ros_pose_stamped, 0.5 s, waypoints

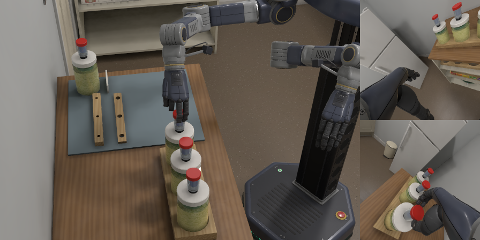R 642 -101 1103, 3 -5 -100, 55 84 -2, 42, tips 15 18 125, 24 74 126, 6 75 125, -10 43 56, -22 41 51. L 355 237 1084, -1 0 -100, -94 -34 0, 96, tips 15 12 123, 21 -106 124, 4 -106 125, -13 -107 122, -28 -104 102. Base. Camera 1417 803 2158, -48 -56 -67, -76 65 0
right_pose: {position: {x: 0.6420, y: -0.1006, z: 1.1029}, orientation: {x: 0.286, y: 0.958, z: -0.020, w: 0.023}}
right_gripper: {position: 0.0415}
right_thumb: {thumb_x: 0.0149, thumb_y: 0.0176, thumb_z: 0.1245}
right_index: {index_x: 0.0241, index_y: 0.0736, index_z: 0.1255}
right_middle: {middle_x: 0.0062, middle_y: 0.0746, middle_z: 0.1254}
right_ring: {ring_x: -0.0101, ring_y: 0.0429, ring_z: 0.0560}
right_little: {little_x: -0.0218, little_y: 0.0414, little_z: 0.0508}
left_pose: {position: {x: 0.3552, y: 0.2374, z: 1.0836}, orientation: {x: 0.818, y: -0.575, z: -0.002, w: 0.001}}
left_gripper: {position: 0.0960}
left_thumb: {thumb_x: 0.0151, thumb_y: 0.0120, thumb_z: 0.1231}
left_index: {index_x: 0.0211, index_y: -0.1057, index_z: 0.1242}
left_middle: {middle_x: 0.0040, middle_y: -0.1062, middle_z: 0.1253}
left_ring: {ring_x: -0.0125, ring_y: -0.1069, ring_z: 0.1215}
left_little: {little_x: -0.0281, little_y: -0.1044, little_z: 0.1022}
base: {forward: 0.0000, left: 0.0000, turn_left: 0.000}

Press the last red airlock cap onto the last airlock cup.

right_pose: {position: {x: 0.6341, y: -0.1127, z: 1.1211}, orientation: {x: 0.286, y: 0.958, z: -0.019, w: 0.023}}
right_gripper: {position: 0.0535}
right_thumb: {thumb_x: 0.0150, thumb_y: 0.0120, thumb_z: 0.1245}
right_index: {index_x: 0.0241, index_y: 0.0806, index_z: 0.1258}
right_middle: {middle_x: 0.0062, middle_y: 0.0801, middle_z: 0.1254}
right_ring: {ring_x: -0.0100, ring_y: 0.0413, ring_z: 0.0638}
right_little: {little_x: -0.0209, little_y: 0.0391, little_z: 0.0560}
left_pose: {position: {x: 0.3550, y: 0.2378, z: 1.0835}, orientation: {x: 0.819, y: -0.574, z: -0.003, w: -0.001}}
base: {forward: -0.0002, left: 0.0003, turn_left: -0.001}
